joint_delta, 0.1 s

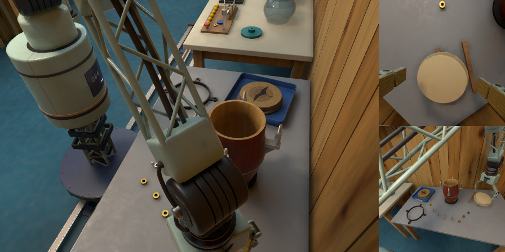R joints 47 59 81 0 41 10, 653 -671 797, -1 1 -100, 84 55 0, 176. Torso joints 143. Base. Camera 678 -870 1470, -13 68 -72, 99 13 -7

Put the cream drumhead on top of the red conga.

R500501507498484504500 B500500500
